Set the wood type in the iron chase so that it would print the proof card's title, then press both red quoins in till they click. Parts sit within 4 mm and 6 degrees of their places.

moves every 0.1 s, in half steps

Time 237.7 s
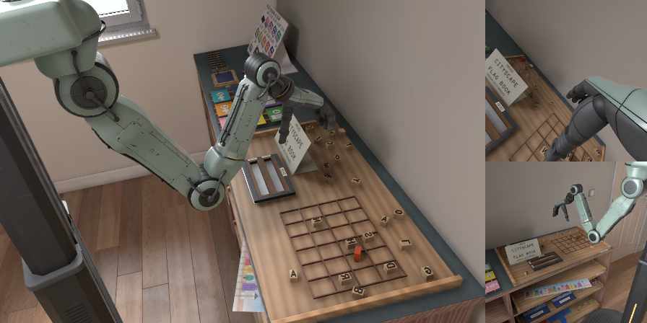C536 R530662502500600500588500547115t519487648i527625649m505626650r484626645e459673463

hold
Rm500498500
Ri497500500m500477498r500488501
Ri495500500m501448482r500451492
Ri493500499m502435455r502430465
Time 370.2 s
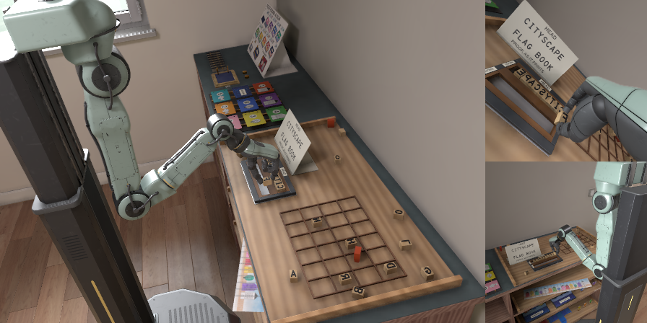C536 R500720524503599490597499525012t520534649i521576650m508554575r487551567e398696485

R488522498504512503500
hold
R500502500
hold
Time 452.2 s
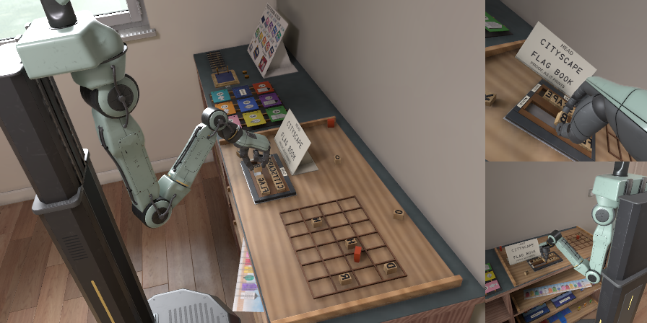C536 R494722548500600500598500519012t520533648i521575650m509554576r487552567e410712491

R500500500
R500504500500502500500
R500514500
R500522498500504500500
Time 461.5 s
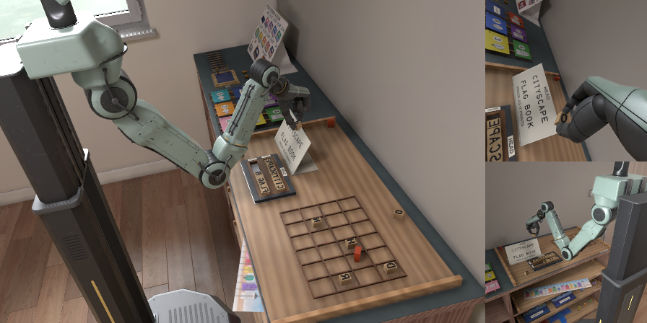C536 R528687557514599490566499575012t519533649i521575650m508554576r487552567e456697513

R396526489503556507500
R403542488507556507500
R411558489509552508500
R419574489511544508500
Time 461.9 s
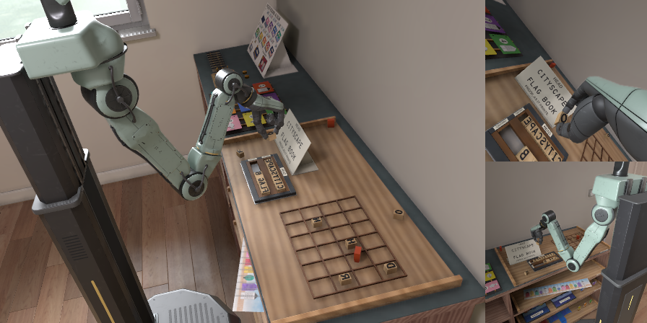C536 R506696555505600492591499542012t519533649i521575650m508554576r487552567e436706510

R433586491511536508500
R449596492511528506500
R464594494508520503500
R480578497504510501500
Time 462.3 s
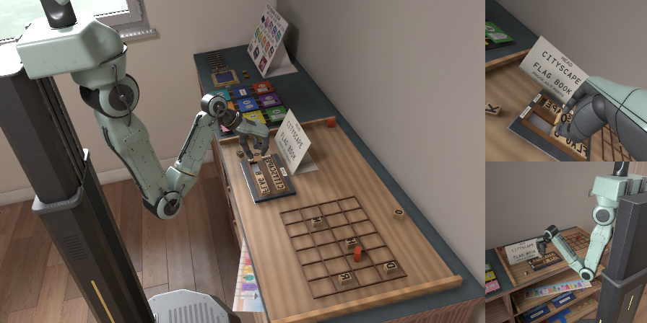C536 R494716553500600499598500520012t519533649i521575650m508554576r487552567e416711497

R492552499502504500500
R498526500
hold
hold
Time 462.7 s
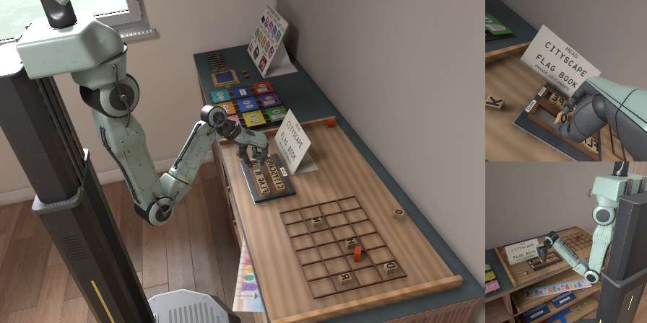C536 R493723553500600500598500518012t519533649i521575650m508554576r487552567e412712493

hold
R500510500500504500500
R500520500500508500500
R500522500
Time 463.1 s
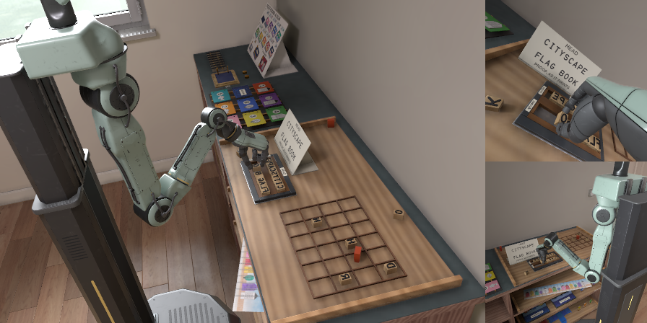C536 R493726553500600500599500515012t519533649i521575650m508554576r487552567e411712492

R500518500
R500514498
R501508496
R501504494
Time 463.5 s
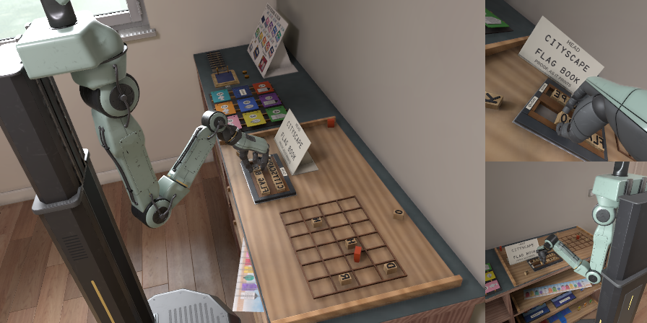C536 R493728552500600500599500515012t519533649i521575650m508554576r487552567e410712491

R501502496
R500500498
Rt502511497i501490497
hold
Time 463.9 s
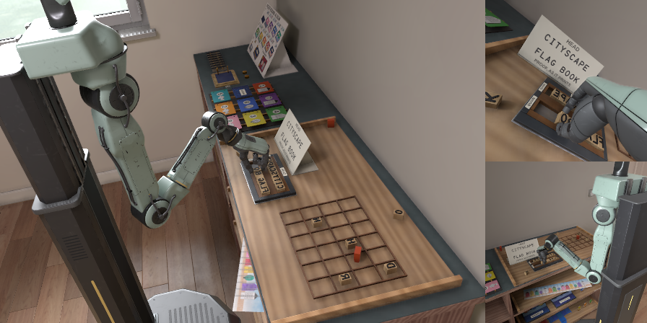C536 R493728552500600500599500515012t520533648i521575650m508554576r487552567e410712491

hold
R500502500t501505499i501495499
Rt499500500i500499500
R500502500t500499500i500501500
hold
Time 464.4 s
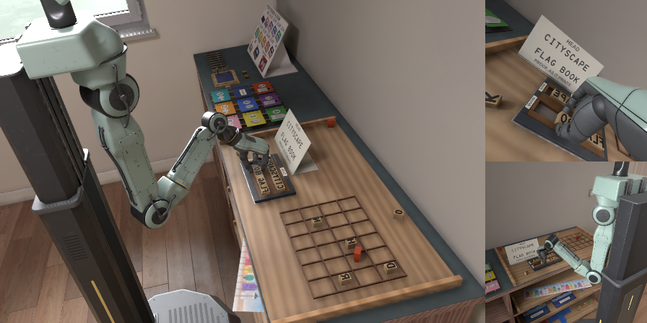C536 R493729552500600500599500515014t519532649i521576650m508554576r487552567e409712490

Rt500499500i500501500
Ri500502500
R500500500t500495500i499506500m500500501r500500501
R500498500t500491500i498512500m500501504r500498505
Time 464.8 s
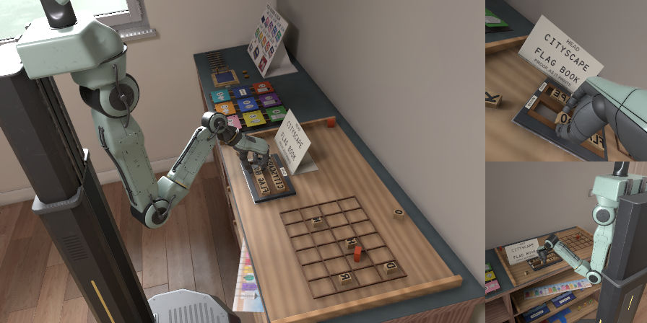C536 R493729552500600500599500515017t519530649i521578650m508554576r487552568e409712490

R500490500t500489500i498517500m500498508r500499506
R502480498t500494500i499510500m500498510r500499506
R516472490500502500500i500503500m500498509r500499506
R532468479500506500500r500498505
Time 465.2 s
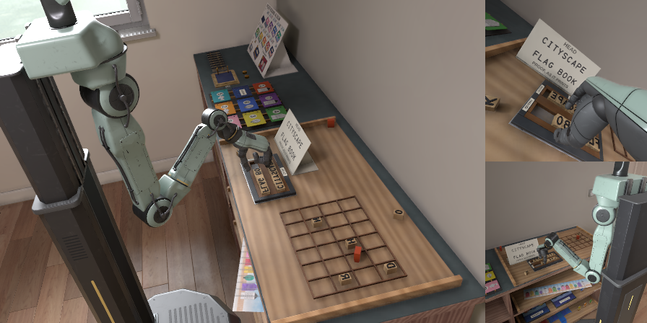C536 R494725551500600500599500514032t519521649i519592650m508552586r487550575e411712492

R557470463500508500500m500500503r500498505
R577472450500510500500
R586478443500512500500
R586486443498514500500
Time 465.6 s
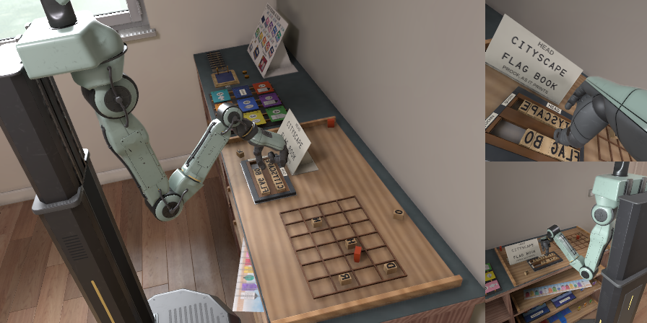C536 R510719541499600501600501507031t519521649i519591650m508552589r487548580e421711497

R586490443498514498500
R587492441498514498500
R587494441498514498500
R586494443500512498500
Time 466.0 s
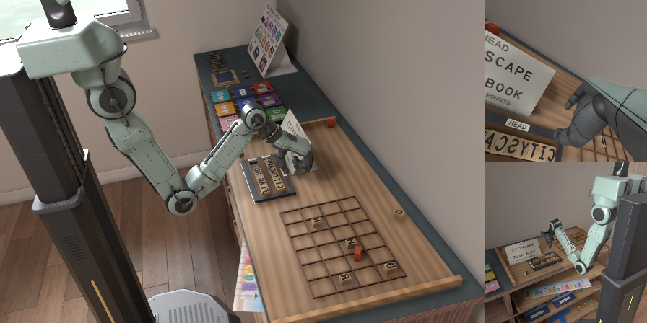C536 R529717528500600500600500497031t519521649i519591650m508552589r487548580e433708499

R586496443500512500500
R588498444498514500500
R588500444498514498500
R587500441498514498500
